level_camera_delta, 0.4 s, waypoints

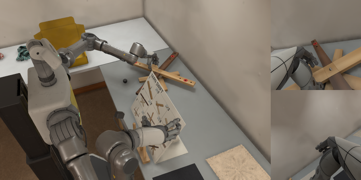R 52 669 545, 26 43 87, 96 0 -29, 104, tips 9 -10 133, 25 112 135, 7 113 135, -11 113 131. L 71 1036 1335, 18 98 -7, -57 4 -82, 55, tips 13 -15 134, 24 -85 135, 6 -86 135, -11 -86 131. Base. Camera 1125, -4 69 73, 100 6 0

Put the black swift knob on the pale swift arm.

R500500501500500500500 L500500500500500500522t497514502i501486502m501487501r499525487 B500500501
